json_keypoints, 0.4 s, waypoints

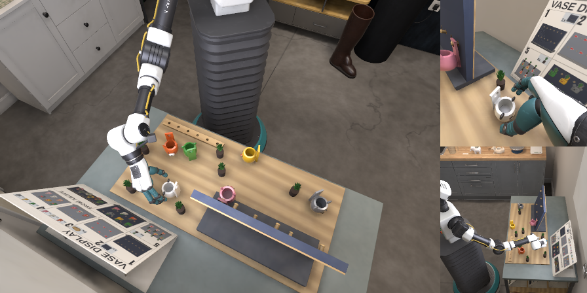R 603 -401 67, 10 47 -88, 98 -22 0, 76, tips 15 0 125, 24 91 125, 6 92 125, -10 40 66, -22 39 60. Base. Camera 971 -278 914, -49 11 -86, 23 97 -1
{"arm": {"points": [590.5, -456.7, 172.7, 555.8, -389.9, 67.5, 649.8, -411.2, 67.2], "thumb": [14.8, 0.5, 124.7], "index": [23.8, 91.5, 125.5], "middle": [5.9, 92.1, 125.4], "ring": [-10.0, 39.9, 65.9], "little": [-21.6, 38.6, 59.6]}, "base": [0.0, 0.0, 0.000]}

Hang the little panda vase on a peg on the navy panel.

{"arm": {"points": [592.6, -444.2, 147.5, 564.3, -379.1, 42.2, 645.6, -397.6, 42.0], "thumb": [14.8, 5.8, 124.7], "index": [23.7, 82.9, 125.4], "middle": [5.8, 83.6, 125.4], "ring": [-10.0, 39.8, 65.9], "little": [-21.3, 38.6, 59.5]}}
